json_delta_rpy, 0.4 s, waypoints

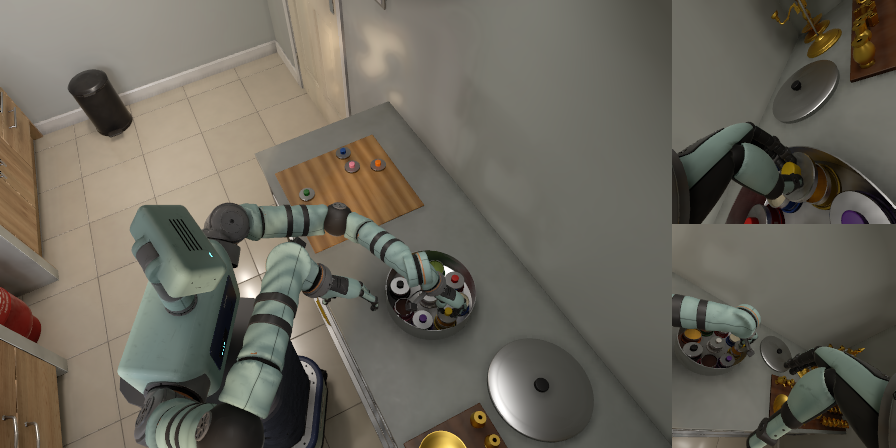R 404 20 367, 0 0 -100, 100 0 0, 81, tips 13 -10 103, 18 89 104, 3 90 105. L 644 126 93, 0 0 -100, -99 17 0, 13, tips 13 -24 104, 19 -48 106, 4 -51 105. Base. Camera 489 -365 1232, -12 55 -82, 99 8 -9

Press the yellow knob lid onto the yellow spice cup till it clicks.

{"right": {"position": {"x": 0.1, "y": 0.0, "z": 0.0}, "rotation": {"roll": 0.2, "pitch": 0.0, "yaw": -0.1}}, "left": {"position": {"x": -0.5, "y": 0.2, "z": -29.8}, "rotation": {"roll": 0.3, "pitch": 0.1, "yaw": -0.1}, "grip": 0.00, "thumb": {"thumb_x": 2.3, "thumb_y": -14.1, "thumb_z": -4.0}, "index": {"index_x": -2.3, "index_y": 9.6, "index_z": -3.2}, "middle": {"middle_x": -0.2, "middle_y": 3.4, "middle_z": -1.7}}, "base": {"forward": 0.0, "left": 0.2, "turn_left": 0.0}}
